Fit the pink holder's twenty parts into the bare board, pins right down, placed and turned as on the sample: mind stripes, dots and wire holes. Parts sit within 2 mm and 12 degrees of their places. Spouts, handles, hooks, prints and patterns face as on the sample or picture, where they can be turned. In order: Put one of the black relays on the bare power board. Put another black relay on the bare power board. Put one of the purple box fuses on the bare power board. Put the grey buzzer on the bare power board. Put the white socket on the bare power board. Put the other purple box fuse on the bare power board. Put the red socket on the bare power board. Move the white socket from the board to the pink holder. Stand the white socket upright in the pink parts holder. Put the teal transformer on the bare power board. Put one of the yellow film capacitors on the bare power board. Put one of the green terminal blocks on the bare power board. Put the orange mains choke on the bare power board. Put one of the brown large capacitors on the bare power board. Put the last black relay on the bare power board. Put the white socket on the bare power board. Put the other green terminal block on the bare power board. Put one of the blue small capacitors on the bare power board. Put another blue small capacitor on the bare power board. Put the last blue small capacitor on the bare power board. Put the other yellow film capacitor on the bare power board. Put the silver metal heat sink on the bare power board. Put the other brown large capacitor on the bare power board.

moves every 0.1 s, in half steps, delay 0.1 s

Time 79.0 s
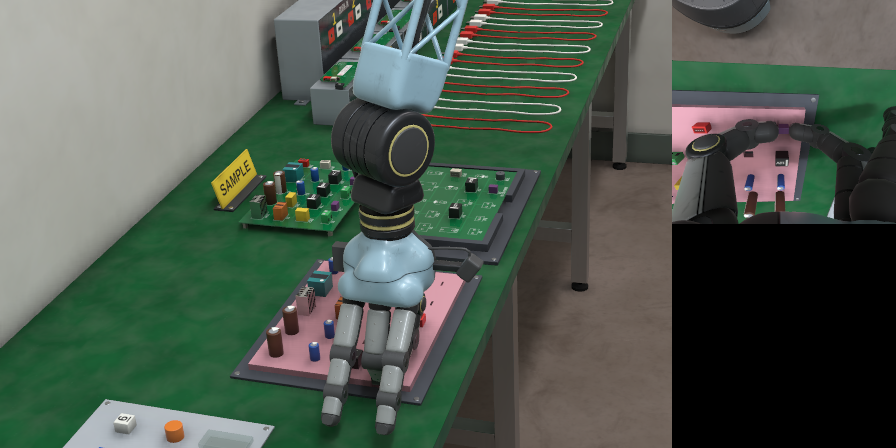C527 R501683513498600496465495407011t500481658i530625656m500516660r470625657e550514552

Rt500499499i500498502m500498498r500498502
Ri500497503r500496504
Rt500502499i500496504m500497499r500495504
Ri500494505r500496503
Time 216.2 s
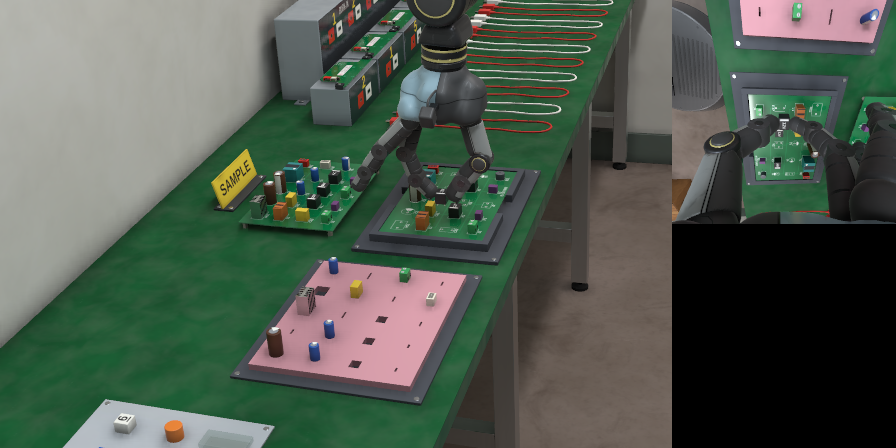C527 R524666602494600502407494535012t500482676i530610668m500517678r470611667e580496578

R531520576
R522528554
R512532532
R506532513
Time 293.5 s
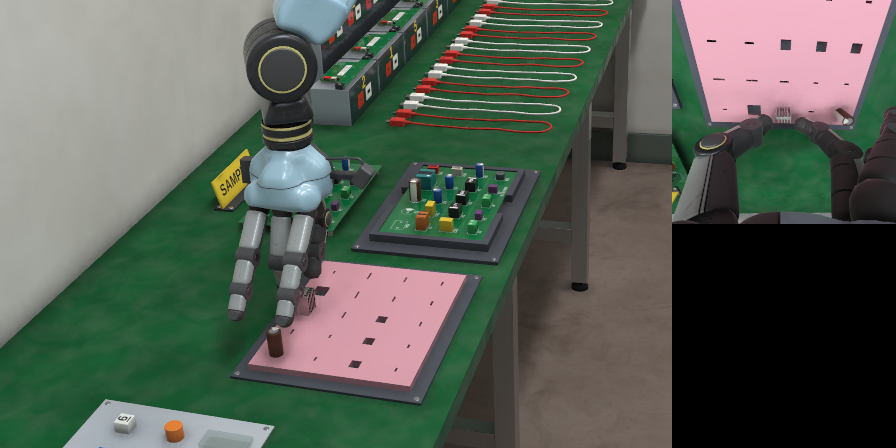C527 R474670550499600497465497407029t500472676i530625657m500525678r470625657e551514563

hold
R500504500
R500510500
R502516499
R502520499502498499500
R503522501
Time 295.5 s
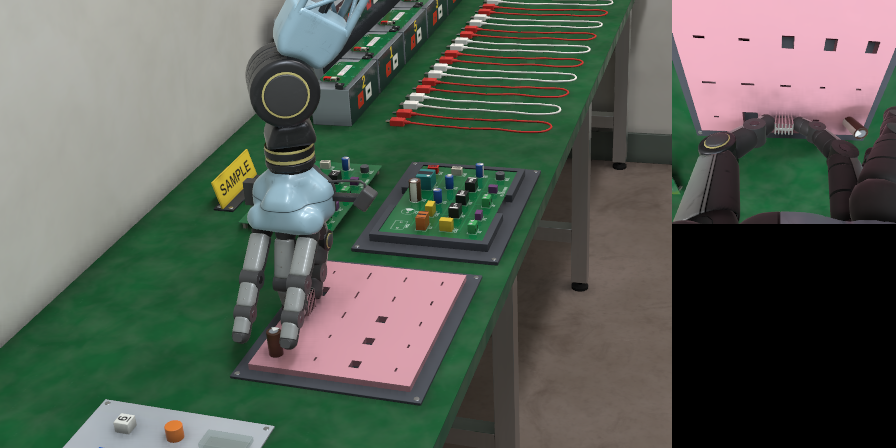C527 R474678550500600498465498406022t500476676i530625657m500521678r470625657e547518562

Rt500504499i500493506m500496499r500493506
Ri500494505
Ri500494504r500494504
Rm500495499
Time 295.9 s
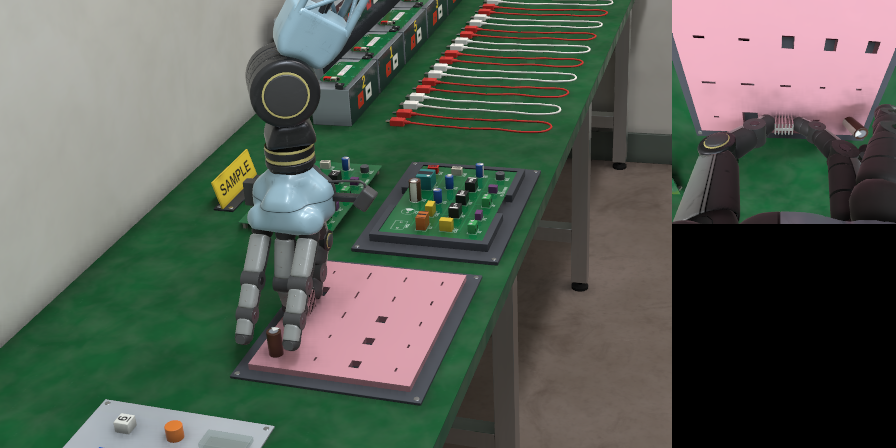C527 R474678550500600498465498406021t500477676i530617664m500521678r470617663e547518562

R500498500i500496503r500495503
R500494500i500497502r500496503
R500484500
R501470502
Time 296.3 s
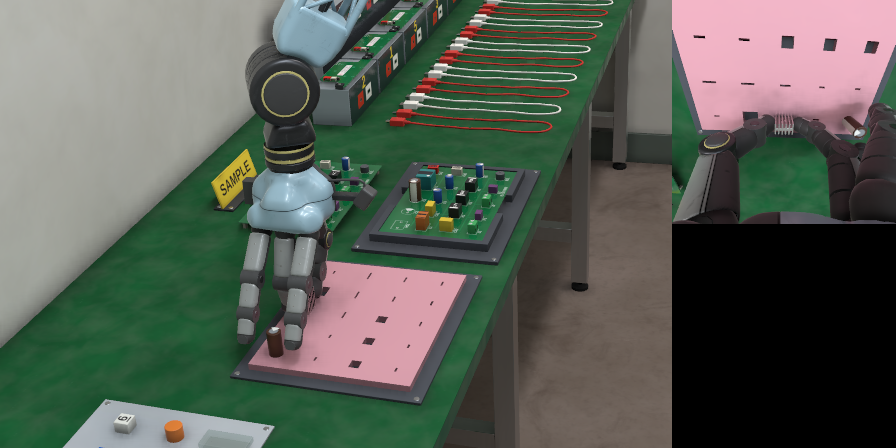C527 R474676550500600498465498406020t500477676i530611667m500520678r470611667e547518562

R504460505
R508454512
R518460530e532470508
R532470553
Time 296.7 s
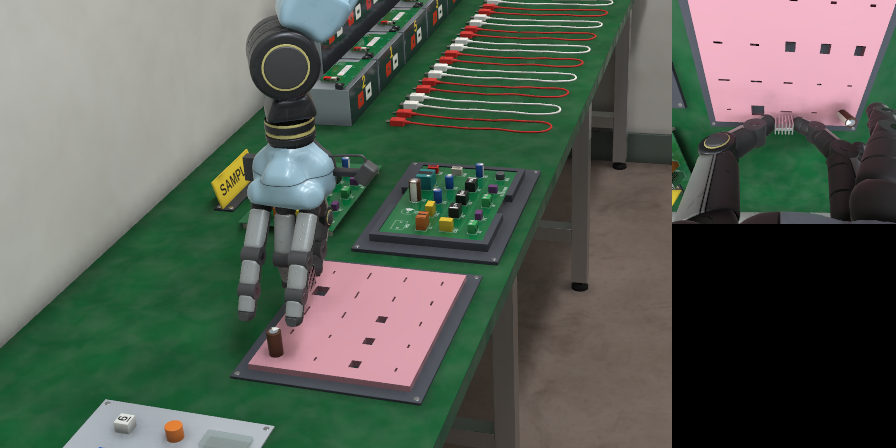C527 R476668553499600498465498406020t500477676i530611667m500520678r470611668e553512563

R546484575
R555492589
R559498596
R560498598
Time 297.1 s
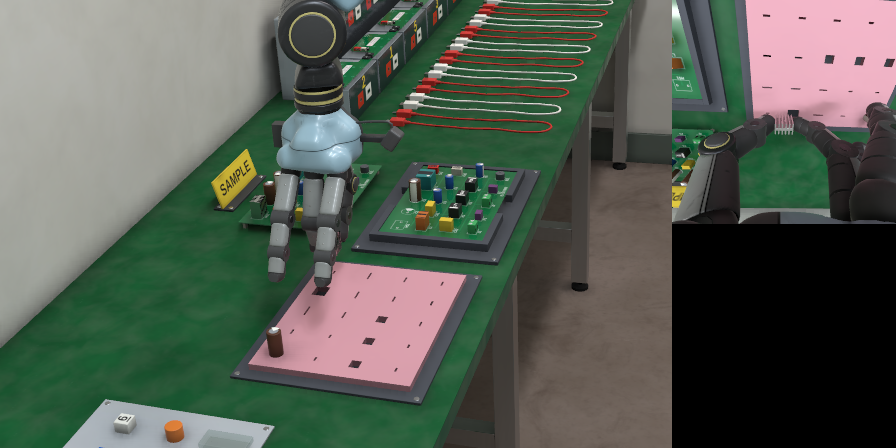C527 R486666570499600498465498406020t500477676i530611667m500520678r470611668e561507572

R560500598
R558500599
R556504595500500500500
R555510589
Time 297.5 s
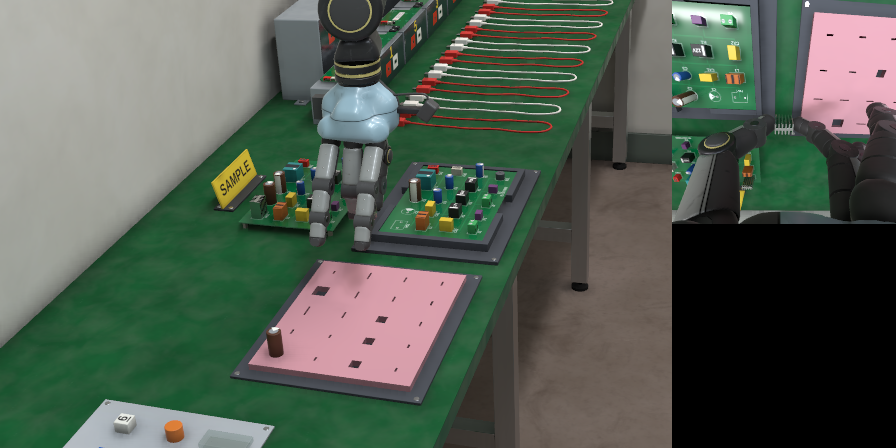C527 R498666591499600498466497406020t500477676i530611667m500520678r470610668e569504583

R545518574
R531528551
R518534530
R509534514
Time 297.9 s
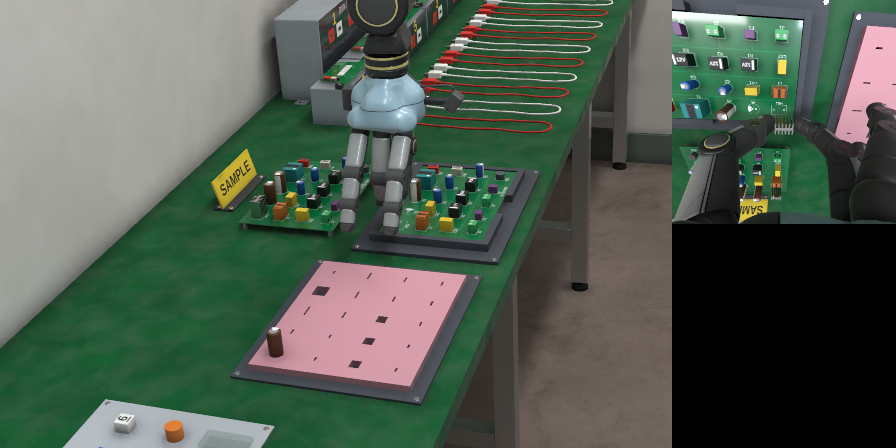C527 R505670602499600497465497406020t500477676i530611667m500520678r470610668e571505590

R503524503
R499514498
R499508498
hold
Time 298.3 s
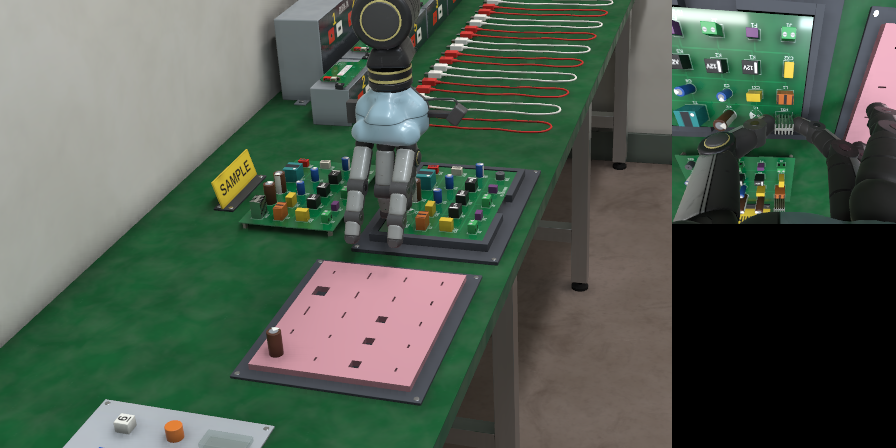C527 R506675603499600498465498406020t500477676i530611667m500520678r470610668e568508592

hold
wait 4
R500500500500502500500
R500502500
R500504500
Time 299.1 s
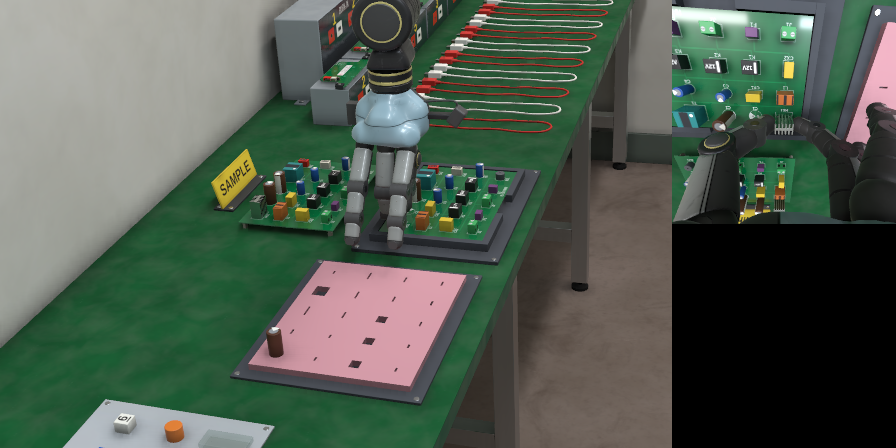C527 R506675603499600498465498406020t500477676i530611667m500520678r470610668e567508592

R500506500
R500506500
R500504500
hold
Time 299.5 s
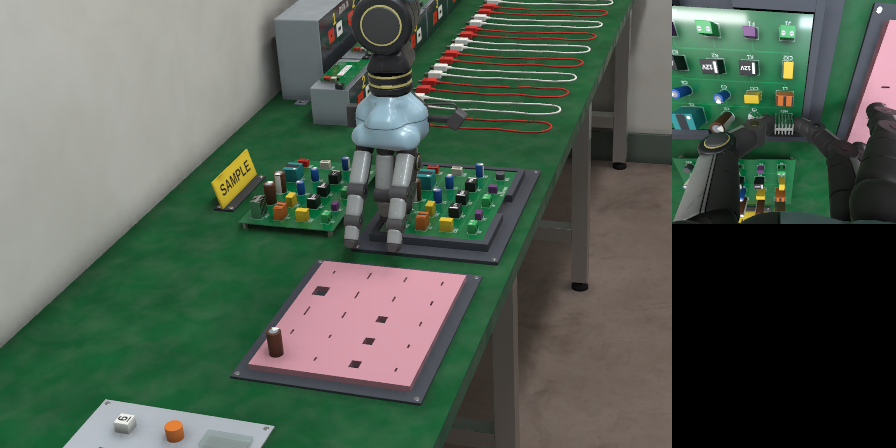C527 R506677603499600498465498407020t500477676i530611667m500520678r470610668e567509592

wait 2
Rt500501500m500497499
Rt500499500m500499500
Rm500501500
hold
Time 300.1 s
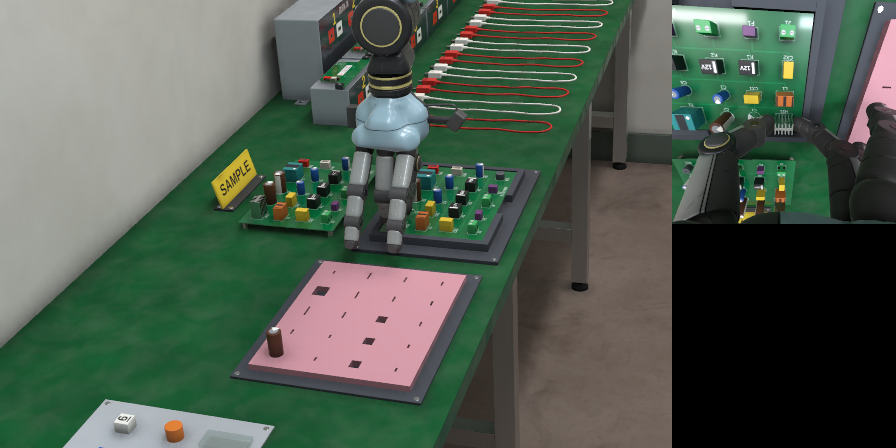C527 R506677603499600498465498407022t500476676i530611667m500521678r470610668e567509592

Rt500499500m500502500
hold
Rt500498500m500502500
Ri500505497m500502500r500505496
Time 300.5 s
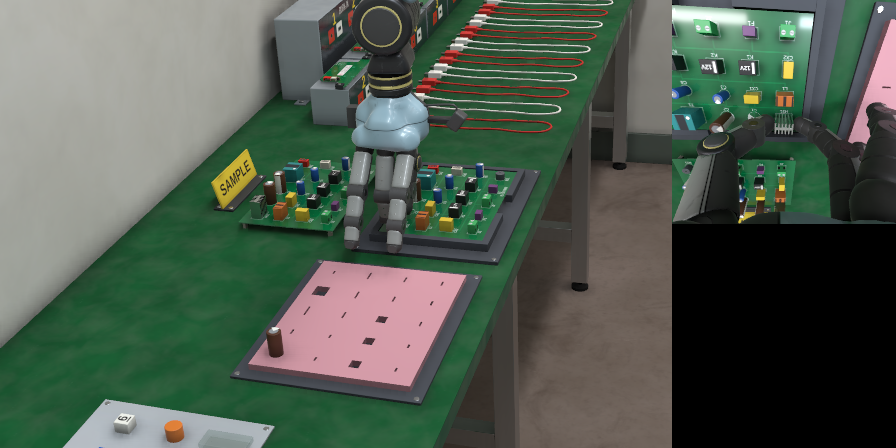C527 R506677603499600498465498407024t500475676i530611667m500523678r470610668e567509592

Ri500509493r500509493
Ri500510492r500511492
Ri500508494r500509493
Ri500505496
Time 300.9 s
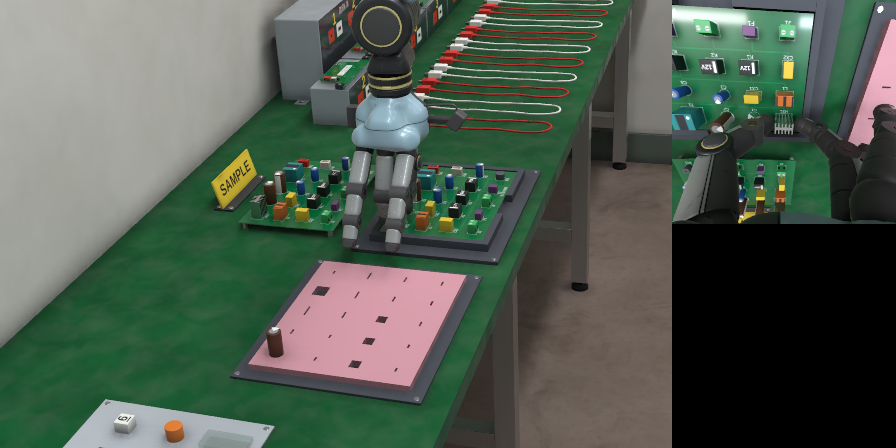C527 R506677603499600498465498407027t500473676i530620661m500524679r470621660e567509592

R500494500i500503498r500502498
R500484500r500504496
R499474498i500501499e515484489
R498464494498498501500e518480486
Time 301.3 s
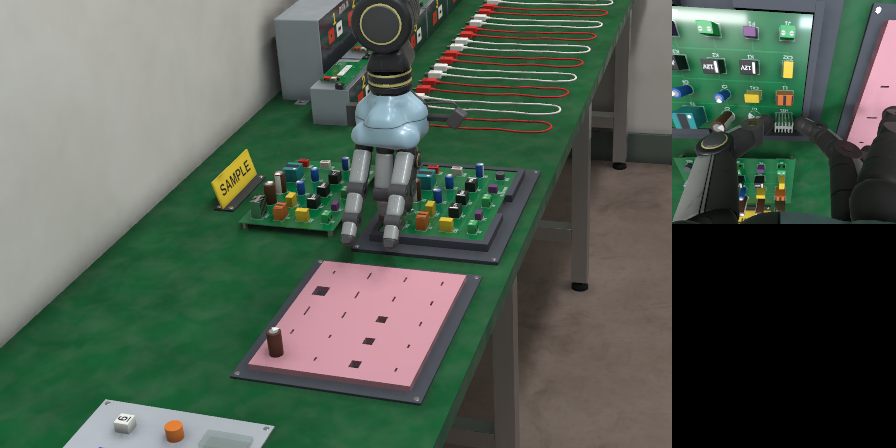C527 R506674603499600498465498406028t500473676i530624657m500524679r470621660e568507591

R489464478498492501500e516482484
R478468459500484500500r500505496
R464480434500474500500
R453490414500466500500r500503497
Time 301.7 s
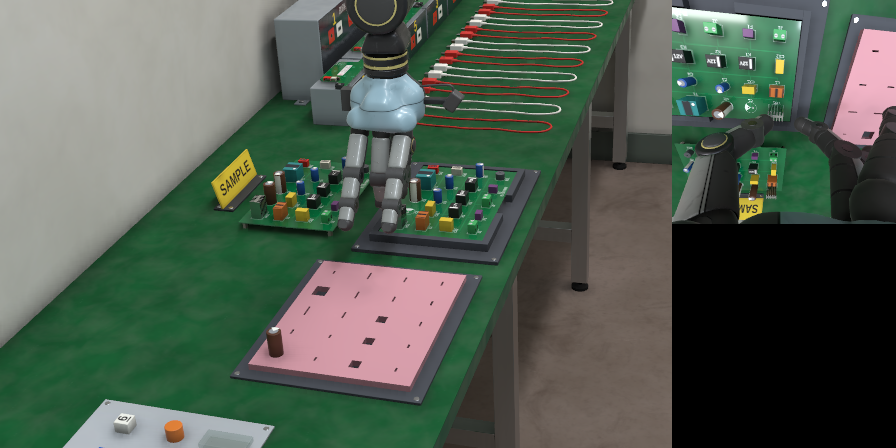C527 R504668599499600497470497405028t500473676i530624657m500524679r470622660e571504588

R448498406497462499500
R446500398497460499500
R445500398498460501500
R445500398498460501500
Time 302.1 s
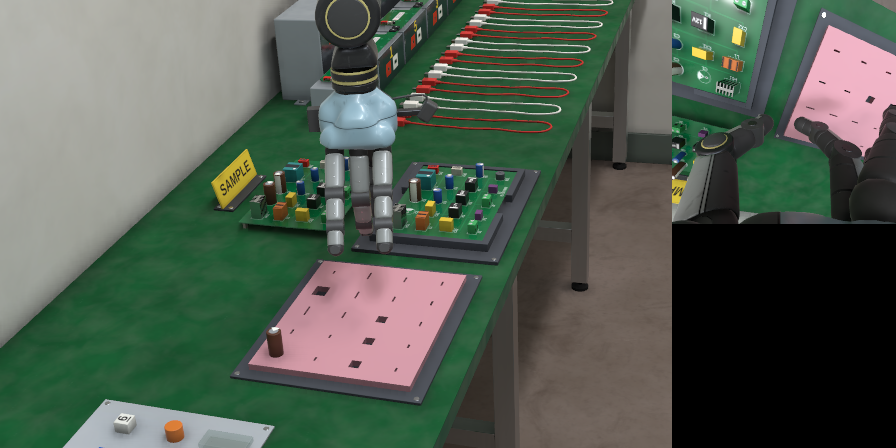C527 R492667577501600496500496400028t500473676i530624657m500524679r470625657e563507581

R446500400498460501500
R444500400498460501500
R446500400498460501500
R445500398498460501500e459530465
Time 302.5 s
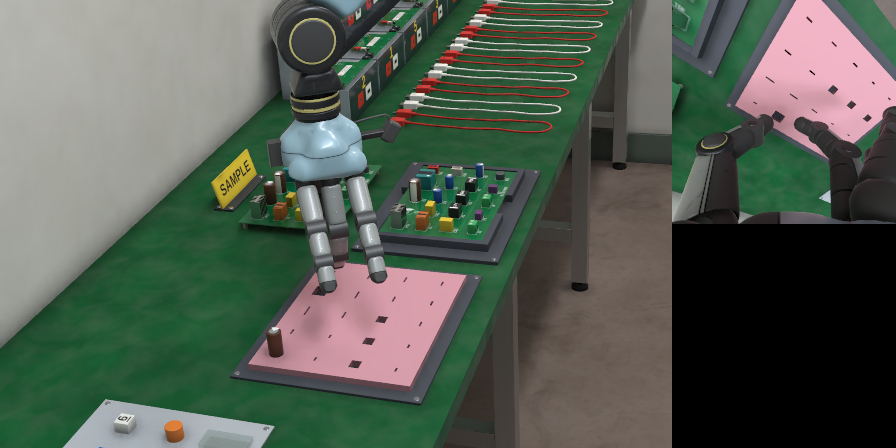C527 R481667555502600496529495404028t500473676i530624657m500524679r470625657e555513575

R446500400498462501500
R447500402498462501500
R454502416498466501500
R464504434498474501500
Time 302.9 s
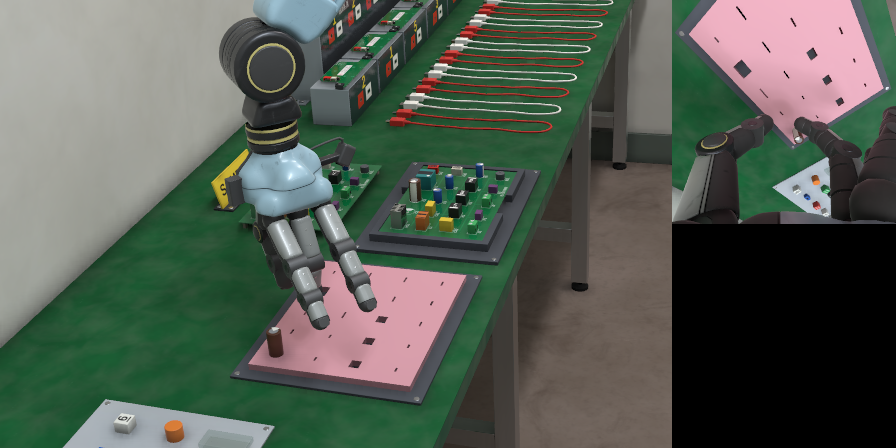C527 R469667535503600495555494416028t500473676i530624657m500524679r470625657e546520569

R477506457498484501500
R489508480500492500500
R496508493
R499506498
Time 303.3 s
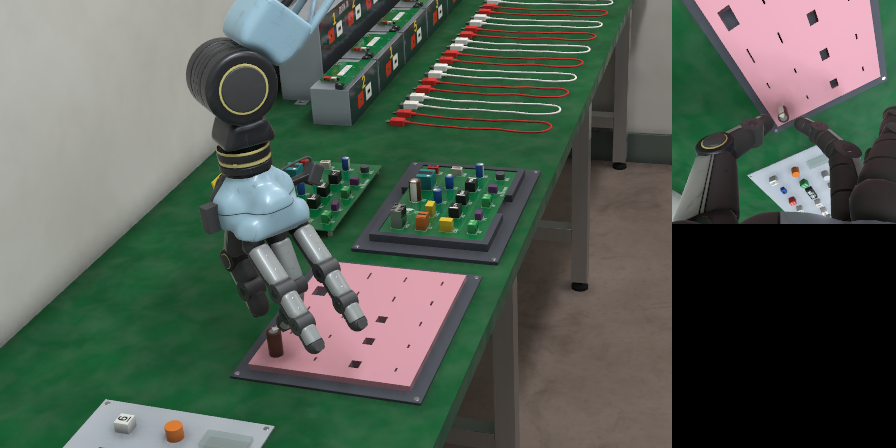C527 R465668527504600496563494423028t500473676i530624657m500524679r470625657e543524566

hold
hold
hold
R500500500
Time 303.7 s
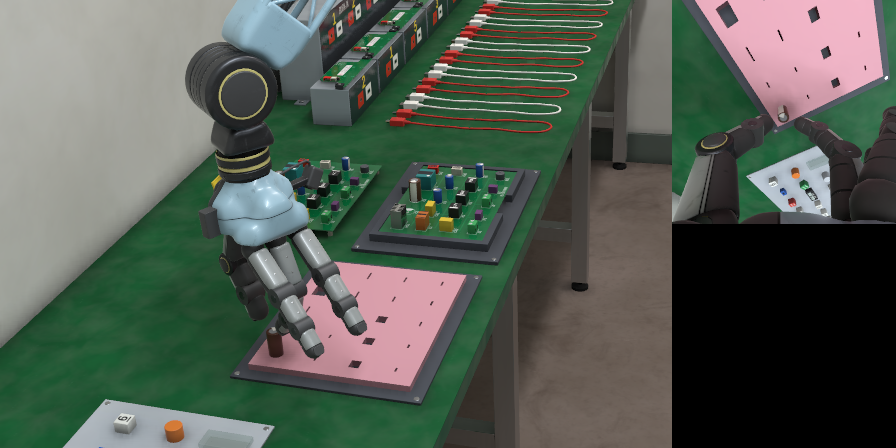C527 R465669527504600495563494423028t500473676i530624657m500524679r470625657e542524566

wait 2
R500502500t500501500m500497499
R502504499t500503499i500496504m500494498r500495504
R502508499499500503500t500501500i500501500m500498500r500500501
R502512499t500503499i500497503m500496499r500497503
R501518502t500501500i500501498m500502501r500502498
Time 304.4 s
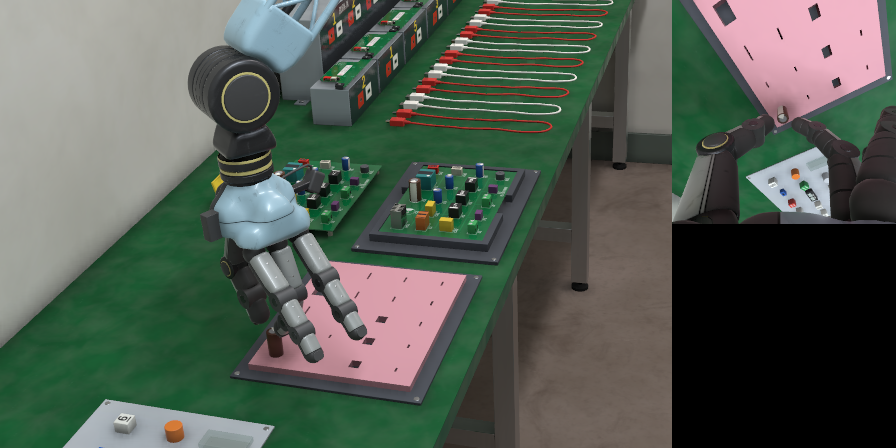C527 R465671527503600495563494423022t500475676i530623658m500521678r470623658e542524566

R500520500500498500500
R500518500i500503497r500502498
R500514500i500503497
R500512500i500503497
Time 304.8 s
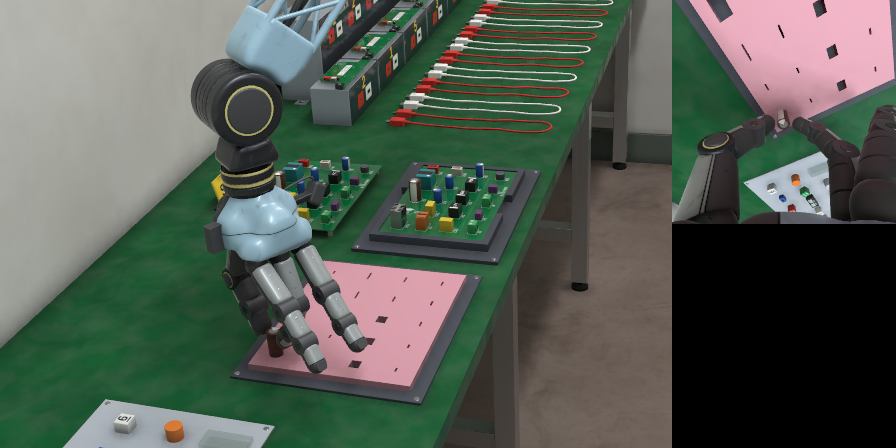C527 R465674527503600495564494423023t500476675i530620661m500522678r470624657e541526566

Ri500503497
Ri500503497
Ri500503497
R501500502i500503497
Ri500503497
Ri500504497
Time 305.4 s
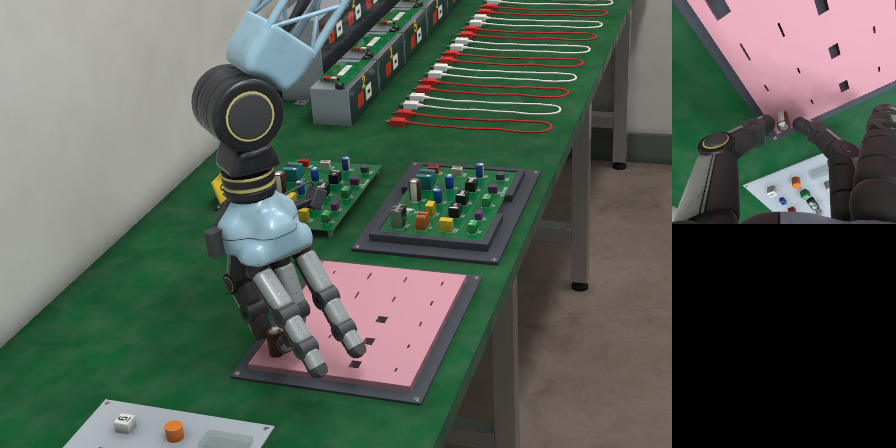C527 R465675527503600495564494423023t500476675i530617664m500522678r470625657e540527566

hold
Rt500503500i500508493m500496500
Rt500504500m500495500
Rm500495500
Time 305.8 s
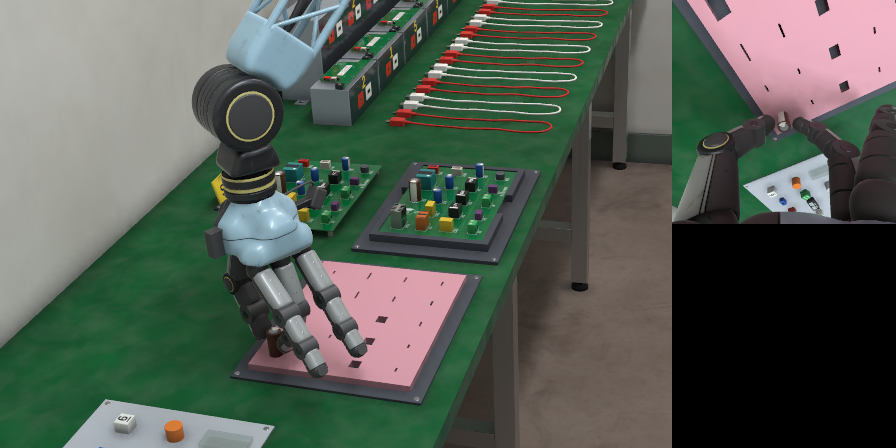C527 R465675527503600495564494423020t500477675i530621661m500521678r470625657e540527566

Rt500504501m500494500
Rt500499500m500499499
Rt500502499i500502498m500495498r500497503
Ri500499501r500494505
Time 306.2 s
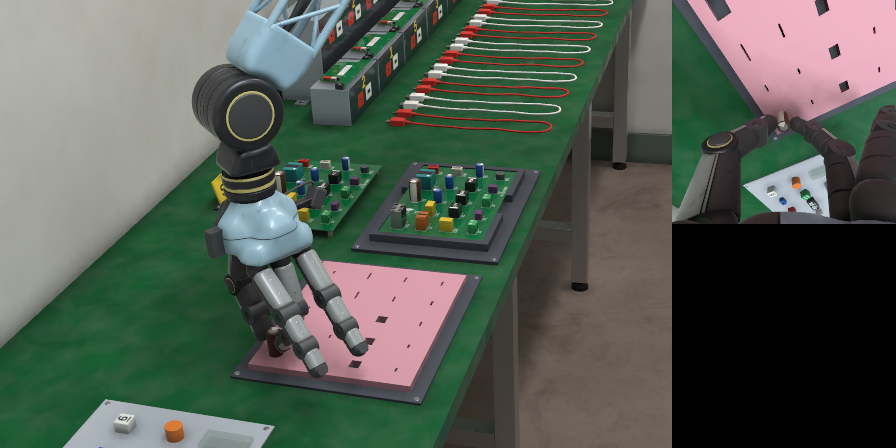C527 R465675527503600495564494423016t500479676i530621660m500518678r470625657e540527566

Rt500504499i500498502r500493506
Ri500497502r500492506
Rr500492506
Ri500498501
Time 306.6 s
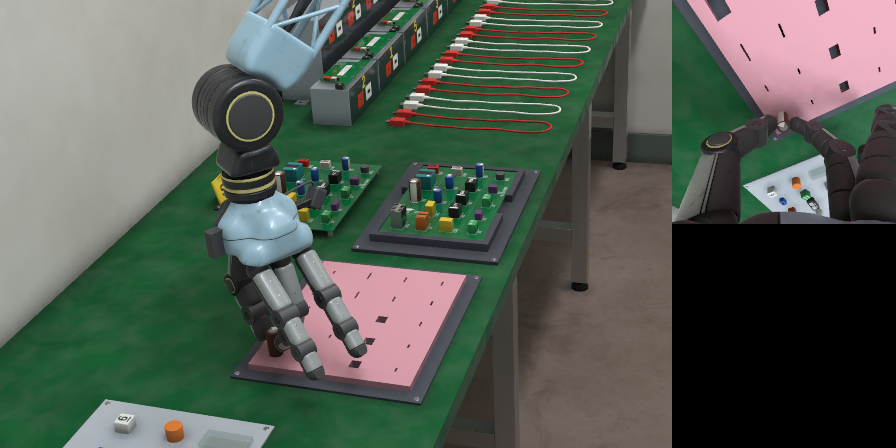C527 R465675527503600495564494423014t500479676i530618663m500517678r470616664e540527566

R500498500i500495503r500496503
R500494500i500494504
R502482499
R502470499
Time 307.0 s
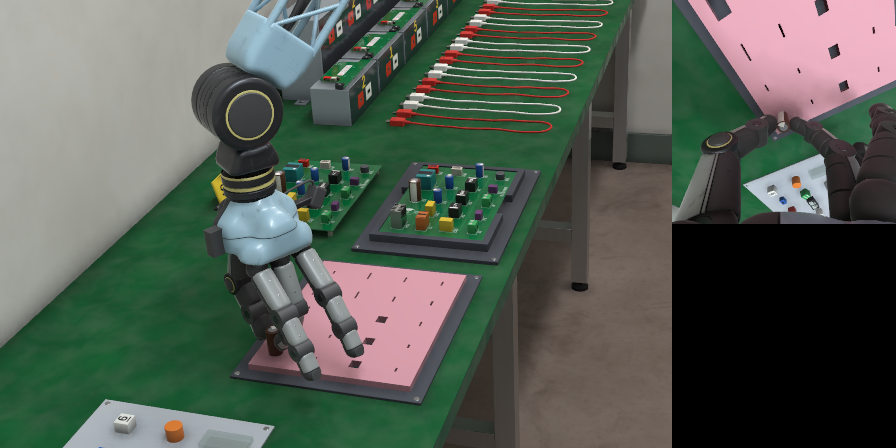C527 R465674527503600495564494423014t500479676i530612666m500517678r470611667e541526566

R504460505
R507454515
R518460534
R530472560
